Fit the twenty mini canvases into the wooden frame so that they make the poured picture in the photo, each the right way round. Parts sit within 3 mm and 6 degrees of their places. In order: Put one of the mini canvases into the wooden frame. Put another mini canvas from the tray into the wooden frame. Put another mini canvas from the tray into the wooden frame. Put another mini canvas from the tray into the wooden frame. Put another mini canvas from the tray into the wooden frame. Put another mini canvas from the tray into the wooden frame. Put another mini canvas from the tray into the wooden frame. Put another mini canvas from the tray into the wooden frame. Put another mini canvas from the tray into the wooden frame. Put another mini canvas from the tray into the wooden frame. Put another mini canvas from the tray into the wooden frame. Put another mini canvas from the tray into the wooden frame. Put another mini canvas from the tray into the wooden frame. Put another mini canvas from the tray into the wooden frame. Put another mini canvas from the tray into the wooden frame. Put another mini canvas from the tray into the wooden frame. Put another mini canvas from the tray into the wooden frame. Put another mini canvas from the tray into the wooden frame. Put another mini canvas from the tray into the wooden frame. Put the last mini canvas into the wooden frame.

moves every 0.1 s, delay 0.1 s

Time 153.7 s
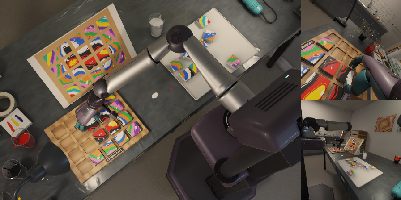C571 R435849349500600500422500438059t516511623i524586625m507585625r490543556l478542551e526757401

R497480496t499502501m499500500
R502480501t498503501i499499500m498500500
R510482509t497503500i498500500
R522487521
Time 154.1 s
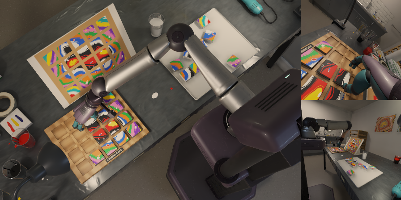C571 R435843350500600501422500438056t514514624i522586625m505585625r490543556l478542551e527753401

R532491530t499502500m499500500
R540495539i499500500
R546497544
R550498548
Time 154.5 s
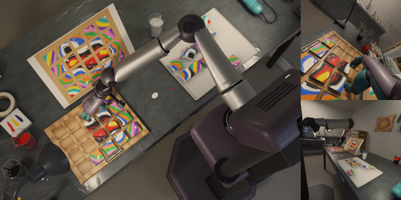C571 R448842363500600501422500438055t514516624i521586625m504585625r490543556l478542551e539750410

R551498549
R551499550500501500500e558506526
R551499549e560509523
R551500550
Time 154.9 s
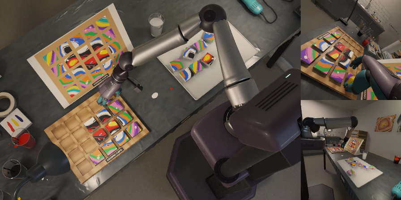C571 R462842378500600501421500438055t514516624i521586625m504585625r490543556l478542551e559751419

R551499549
R551500549
R551499549500501499500
R551500550
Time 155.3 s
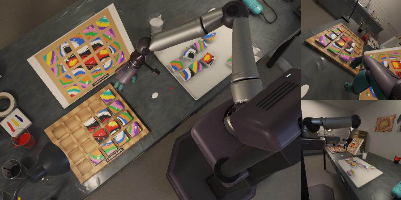C571 R481841397500600501421500439055t514516624i521586625m504585625r490543556l478542551e579753424

R551500550e555513501
R551500550
R551499549
R551499549
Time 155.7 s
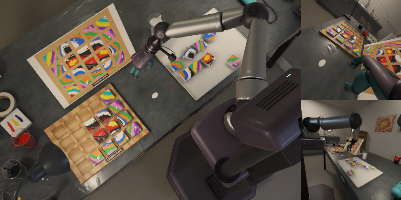C571 R497842414500600501421500439055t514516624i521586625m504585625r490543556l478542551e597757424

R550499549
R550500549500501500500e537512492
R551500549e535512491
R551500549e531512491
